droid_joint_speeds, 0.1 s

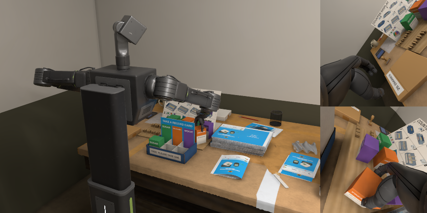R joints 64 25 -85 51 97 -48 -38, 608 -138 901, -13 -7 -99, 55 82 -13, 57, tips 13 6 105, 20 76 106, 6 76 105, -8 34 53, -18 33 48. L joints 83 108 -109 125 36 -29 41, 394 458 1042, 19 16 -97, -98 9 -18, 40, tips 13 -13 104, 20 -65 106, 5 -66 105, -9 -34 55, -18 -33 50. Torso joints 856. Base. Camera -1024 -844 1672, 81 49 -33, 51 -86 -3

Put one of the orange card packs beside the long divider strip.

[0.16, 0.13, -0.17, 0.27, 0.05, 0.01, 0.20, 0.48, 0.000, 0.000, 0.000, 0.000, 0.000, 0.000, 0.000, 0.000, 0.000, 0.000, 0.000, 0.000, 0.000, 0.000, 0.000, 0.01, 0.00, -0.02, 0.00, -0.02, 0.00, 0.02, 0.51, 0.000, 0.000, 0.000, 0.000, 0.000, 0.000, 0.000, 0.000, 0.000, 0.000, 0.000, 0.000, 0.000, 0.000, 0.000, 0.004, 0.000, 0.000, 0.00]
